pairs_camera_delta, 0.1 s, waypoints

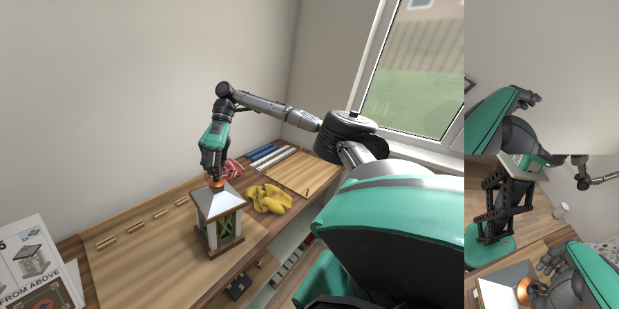R -37 39 562, 0 86 51, -34 47 -81, 35, tips 14 22 124, 21 72 125, 4 73 125, -12 65 120, -22 42 51. L -532 -11 37, 55 -43 72, 83 35 -43, 96, tips 15 12 123, 21 -106 124, 4 -106 125, -13 -107 122, -28 -104 102. Base. Head -44 30. Camera 656, 1 -87 -50

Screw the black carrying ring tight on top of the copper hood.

R: position x=+0 y=+8 z=+5 rotation rx=-0.2 ry=-0.6 rz=-0.4 grip=-1 thumb thumb_x=+0 thumb_y=+0 thumb_z=+0 middle middle_x=+1 middle_y=+0 middle_z=+0 ring ring_x=+0 ring_y=+2 ring_z=+1 little little_x=+0 little_y=-1 little_z=+1 | L: position x=+0 y=+0 z=+0 rotation rx=-0.1 ry=+0.0 rz=-0.1 | base forward=+0 left=+0 turn_left=+0.0 | head pan=+0.1 tilt=+0.0
